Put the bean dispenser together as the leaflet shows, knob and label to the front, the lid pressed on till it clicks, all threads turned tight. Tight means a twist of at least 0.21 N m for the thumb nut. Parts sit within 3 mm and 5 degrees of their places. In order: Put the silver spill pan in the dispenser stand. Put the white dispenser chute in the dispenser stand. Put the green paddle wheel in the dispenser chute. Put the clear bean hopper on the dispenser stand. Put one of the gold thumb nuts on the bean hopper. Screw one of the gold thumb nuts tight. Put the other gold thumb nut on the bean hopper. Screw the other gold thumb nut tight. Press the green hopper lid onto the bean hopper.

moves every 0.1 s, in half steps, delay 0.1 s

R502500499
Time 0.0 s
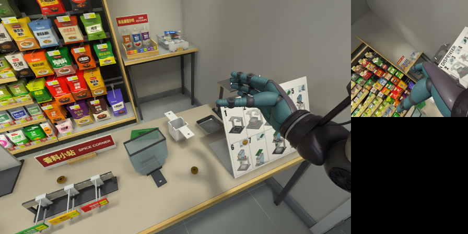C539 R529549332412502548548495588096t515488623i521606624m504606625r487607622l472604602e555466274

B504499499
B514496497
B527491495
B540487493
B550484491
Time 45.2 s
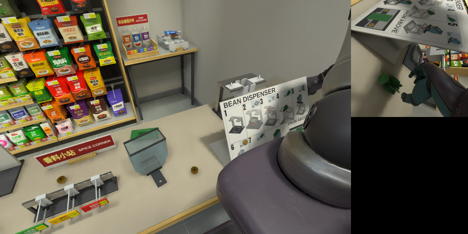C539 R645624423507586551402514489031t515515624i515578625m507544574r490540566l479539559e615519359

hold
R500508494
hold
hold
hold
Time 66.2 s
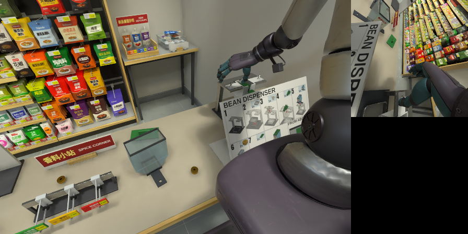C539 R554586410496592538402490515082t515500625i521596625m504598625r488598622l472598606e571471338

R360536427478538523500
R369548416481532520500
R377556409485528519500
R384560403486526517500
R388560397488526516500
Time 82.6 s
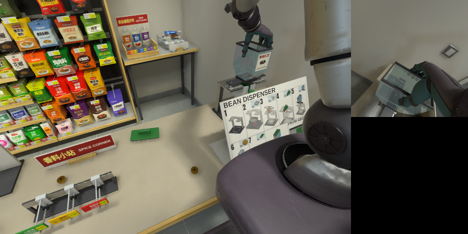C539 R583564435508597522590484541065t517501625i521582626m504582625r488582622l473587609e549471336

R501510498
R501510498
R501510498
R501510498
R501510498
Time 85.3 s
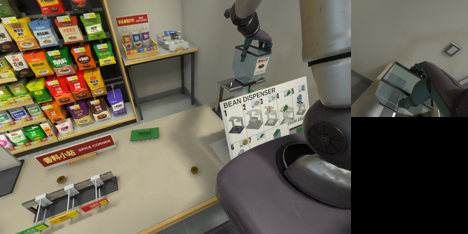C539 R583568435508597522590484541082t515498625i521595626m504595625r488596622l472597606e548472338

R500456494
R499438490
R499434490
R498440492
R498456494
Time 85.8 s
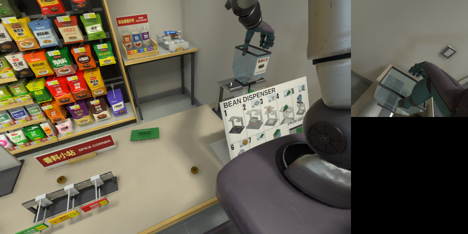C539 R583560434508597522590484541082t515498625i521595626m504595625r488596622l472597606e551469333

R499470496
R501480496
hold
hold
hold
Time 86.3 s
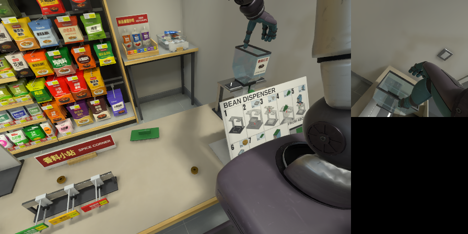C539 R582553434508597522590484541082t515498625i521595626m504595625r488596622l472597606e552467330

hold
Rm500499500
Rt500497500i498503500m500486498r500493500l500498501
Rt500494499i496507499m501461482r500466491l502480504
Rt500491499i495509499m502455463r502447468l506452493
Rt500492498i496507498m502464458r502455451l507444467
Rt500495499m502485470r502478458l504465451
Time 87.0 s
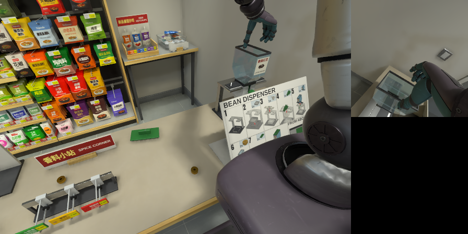C539 R582553434508597522590484541073t515493624i517603625m504558608r488562612l474574610e552467330

Rl501490464
Rm500499493l500502482
Rm500500495r500500498l500501496
Rr500500498l500501497
R493496490t500511501i500488501r500500496l500500498
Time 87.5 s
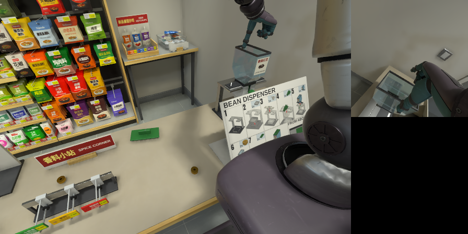C539 R582553434508597522590484541070t515488623i515603625m506543576r490540570l478539561e552467330

R480492475505498503500
R458488450508498506500t500514501i500488500
R437486421510498507500t500512500i500490499l501500500
R421488396509498510500t500513500i500489500
R412496380507498510500t500513500i500487500
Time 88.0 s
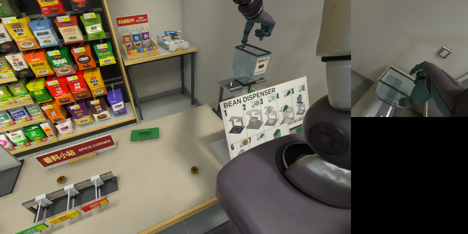C539 R577552427505597525590484541048t515503625i515589625m506544574r490540566l478539559e552464322

R412506370505498511500t500511500i500495500
R416516364501500510500t500503500i500495500
R419524361497500509500t500502500
R423528360494500508500t500502500
R426536361492498507500i500497500
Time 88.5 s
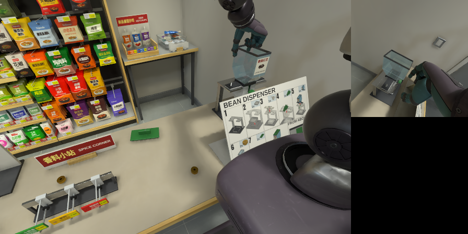C539 R558553402498596529590489541030t515515624i515577625m506544574r490540566l479539560e558459302

R424544364492498507500t501510499i501489499m500500498r500500497l500500498
R426556370491498505500t500503500i500496500m499500500r500500499l500500499
R424568376491500505500t500499500i500502500m500500501l500500501
R427584386492500502500i499506500r500500501l500500501
R428600396492500502500
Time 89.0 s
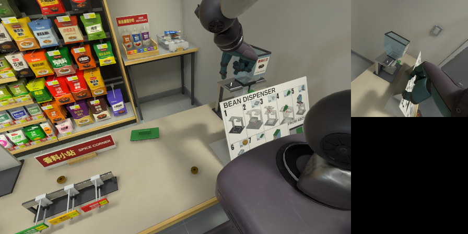C539 R542563374494597525590495543021t515521624i516571625m506543574r490540565l479539559e563459294

R431614408492500500500e408512563
R435626421491500498500e378524574
R438634433491500497500e356540576
R443638440
R444640444493500498500
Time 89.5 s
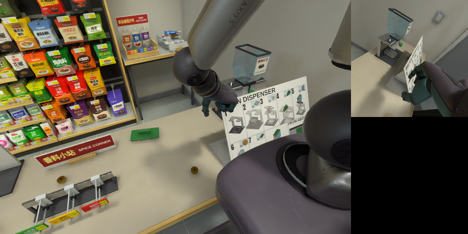C539 R527586356495598520590496543026t515518624i515575625m506544575r490540566l478539559e544462307

R446642445493500498500
R448640451493500496500
R453636453
R464622463495500497500e382604518
R476600476e409588508
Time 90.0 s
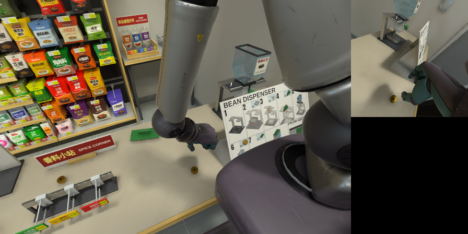C539 R515615345498599516590495543026t515518624i515575625m506544575r490540566l478539559e512480319

R488572489
R497548497
R502528499
R502514499
hold
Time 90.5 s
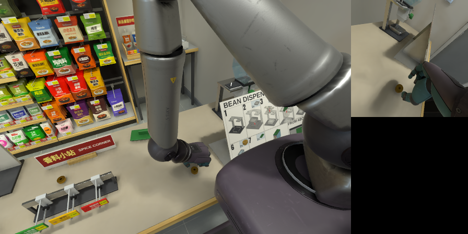C539 R512631342498599514590495543026t515518624i515575625m506544575r490540566l478539559e499494321

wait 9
R502498501
hold
hold
hold
hold
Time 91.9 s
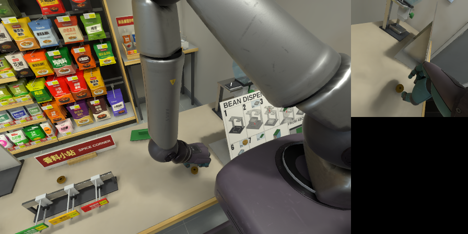C539 R512631343498599514590495543026t515518624i515575625m506544575r490540566l478539559e498495321

R504518501
R503538503
R504554505
R502556506
R503554503
R502550501
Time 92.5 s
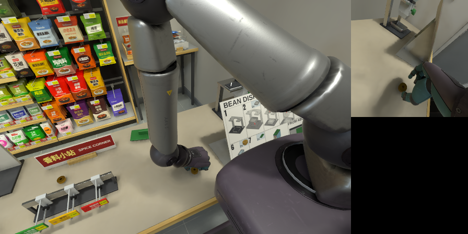C539 R512638344498599514590495543026t515518624i515575625m506544575r490540566l478539559e494502322

R502540501
R502528501
R502516501
hold
R502502499
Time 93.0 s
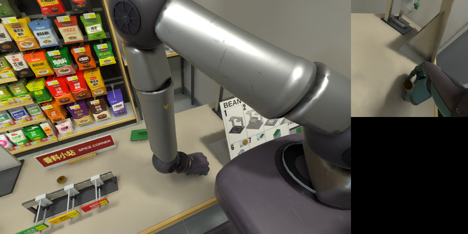C539 R512646344498599514590495543026t515518624i515575625m506544575r490540566l478539559e490509323

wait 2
Rt500506500i500496500
hold
Ri500496500
Rt500505500i500496500
Rt500504500i500496500
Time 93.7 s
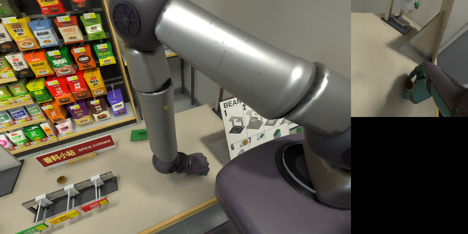C539 R512647344498599514590496543019t515523624i515571625m506544575r490540566l478539559e490510323

Rt500504500i500496500
Rt500504500i500496500
Rt500503499i500498499
Rt500512497i501489497m500500497r500501498l501500499
Rt502520494i503482495r500500497l501500497
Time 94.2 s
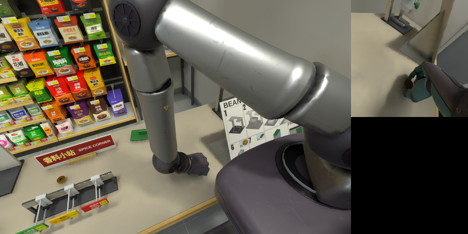C539 R512647344498599514590495543014t515527624i515568625m506544575r490540566l478539559e490510323

Rt502522493i503479494m500500497
Rt502519494i502482495m500500497r500500497
Rt502511497i501489497m500500497r500500497l501501498
Rt502509498i501491498m500500497l501501498
Rm500500497r500500497l500501498
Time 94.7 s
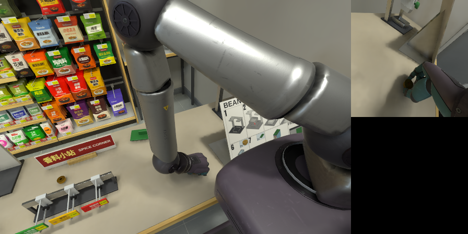C539 R512647344498599514590495543012t515528624i515567625m507544569r490540561l479540556e490510323

Ri501491498m500500497l500500498
R502494499m500500497r500501497l500500498e500496492
R504476499
R506454498m500500497r500501498l500501498
R509428503
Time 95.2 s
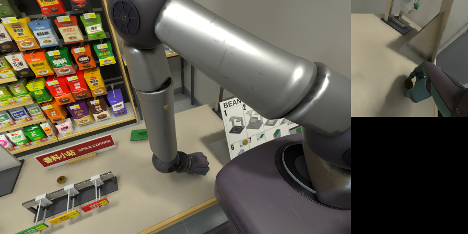C539 R512645344498599514590495543013t515528624i515567625m507544565r490541558l479540553e490509322

R515408508501500502500
R523384520503500503500t502512497i502489497m500501499r500501499l500501499
R531364528504500505500t502514496i502486496e604374486
R537350535504500505500t502517495i502484495r500502499e626366475
R540344536504500505500t502519494i502482494e646370465
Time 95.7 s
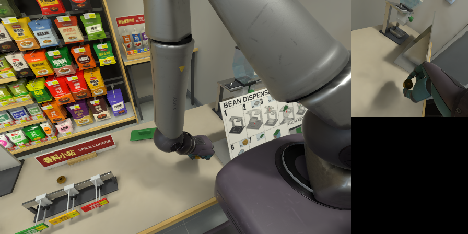C539 R515623348496599516590497543013t515528624i516567625m507545563r490542556l478542551e503490322

R542342538506500505500t503521493i503480493
R543342539506498505500t503522493
R550346544507496502500i503480493
R556352550506494498500
R569362559508488493500
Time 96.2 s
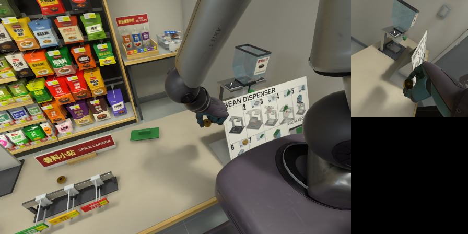C539 R524591356493598519590498544012t515529624i516566625m507545563r490543556l478542551e535465312

R580374568509482487500
R596394578511476480500
R606412585514470475500
R615434593514466469500
R620450596515462464500
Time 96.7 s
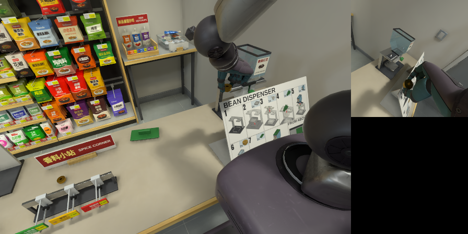C539 R542568372500597525581485557012t515529624i515566625m507545563r490543556l478542551e560459297

R625462599515460460500
R625468599515458460500
R622472597515458460500
R619476592516458462500
R613480586514460463500
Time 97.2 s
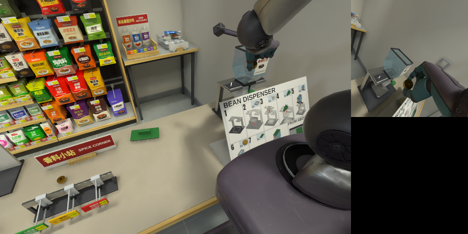C539 R568560393517591537555460573012t515528624i515566625m507545563r490543556l478542551e563459294

R607482581513462465500
R604482578511464466500
R605484580511464467500
R607484581511464467500
R613484586511462466500e525522605
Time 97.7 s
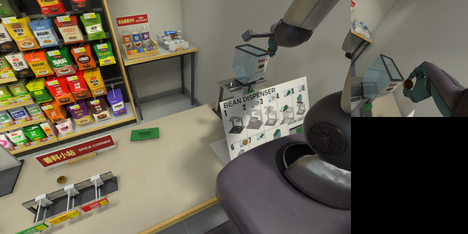C539 R591554410528581551522443579012t515528624i515566625m507545563r490543556l478542551e560460305

R617484593510458464500
R616492597505450467500
R608506599495444470500
R580532589478438483500
R545556576463436494500
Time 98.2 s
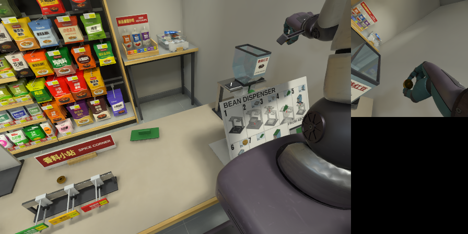C539 R614551431528572563481440578012t515528624i515566625m507545563r490543556l478542551e568465327

R508576556447440505500e555558588
R481586541437446512500
R460592528432452516500
R450594523428456517500
R445594518430458516500
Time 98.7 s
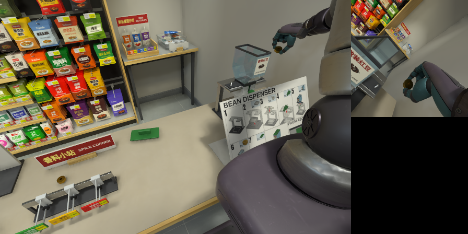C539 R612568441501593537451468581012t515528624i515566625m507545563r490543556l478542551e579477345

R446594516432462516500
R457588511446470514500
R470578505461480509500
R482560501479488506500
R489540499
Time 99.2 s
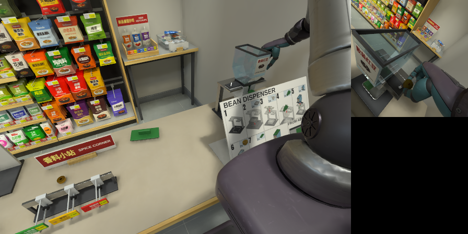C539 R603586443487599497435494575012t515528624i515566625m507545563r490543556l478542551e581496363

R495522497
hold
hold
hold
hold
R499498498
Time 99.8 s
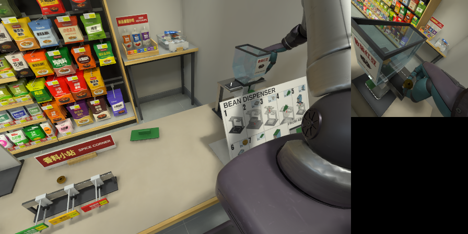C539 R602591443486599494433495574012t515528624i515566625m507545563r490543556l478542551e582501366

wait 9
R497498497
R494498495
hold
R497496497
hold
hold
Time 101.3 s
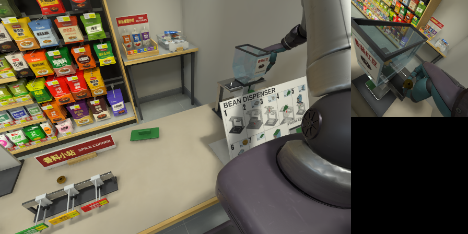C539 R602591443486599494433495574012t515528624i515566625m507545563r490543556l478542551e582500366

hold
R499500496
R499504496
R499508496
R499510496
R501512498499500498500
R501512498
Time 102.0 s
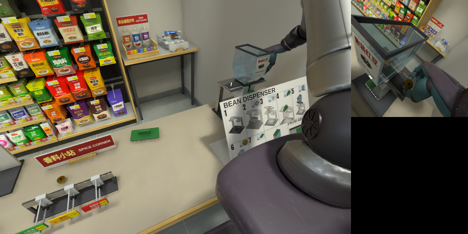C539 R602592443486599494433495574012t515528624i515566625m507545563r490543556l478542551e582501366

R499510498
R499510498
R499510496
R499512496
R499510496
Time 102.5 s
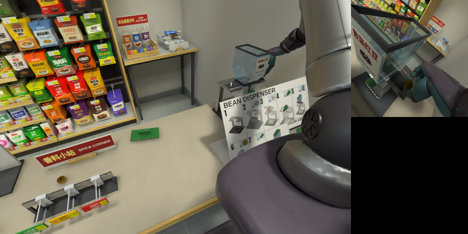C539 R602595443487599494433496574012t515528624i515566625m507545563r490543556l478542551e582502367

hold
hold
R499498498501488504500t503518495i503483495
R500496500504476505500t501508498i501493498
R500498500504468507500t500499500i500501500
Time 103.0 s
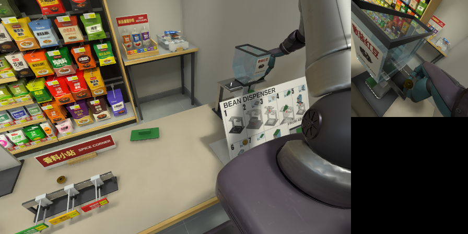C539 R602596443487599494432496574012t515529624i515566625m507545563r490543556l478542551e583503368

R499498498506464507500t500497500i500503500
R501500498506464507500t499496500i500504500
R503500495504462507500t499484500i500514500m500499504r500499504l500499503
R507500494504464507500t499477499i500517500m500498507
R510502493504466507500t499483500m500499509r500498507l501498506
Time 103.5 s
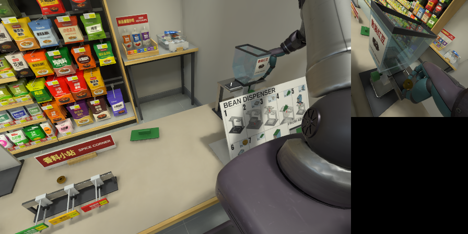C539 R602596443484598493417490555021t516522624i515573625m507544563r490543557l478542551e588511370

R519502488504476505500t500493500i500506500l500499503
R530502487m500501504r499500503l500500503
R536500496501494502500t500502500m500500502r500500502l500500502
R542498508m500500502r500500502
R544500508
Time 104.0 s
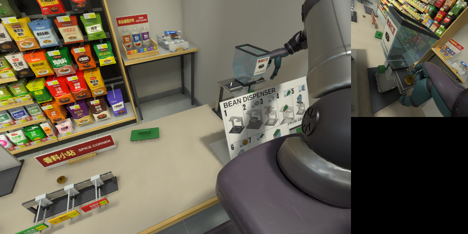C539 R606596442482598493410486541044t515507624i515587625m507544573r490541563l478540557e594519371

R548500499r500500502l501500501
R542498481i500494501r500499501
R534498465i501492501
R516498454i502491501l500499501
R494498450i503492501e488446487
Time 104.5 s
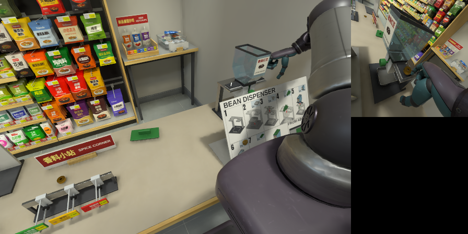C539 R615597441482598493410486540044t515507624i512590625m507543574r490540566l479540559e600524370

R473498458i503496500
R459498475i501501500
R457500494i500504500
R460498512
R469498528i499506500
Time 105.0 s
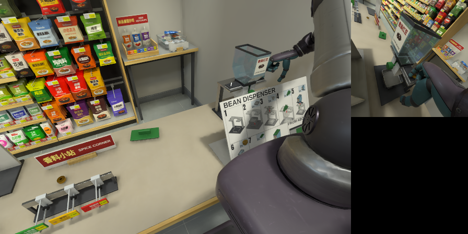C539 R611597435482598493410486540040t515508624i516581626m507543574r490540566l478539559e596515369

R479498542i498508499
R501498546i497508499
R523498541i497505499
R542500521i497501500
R546498501i498499500
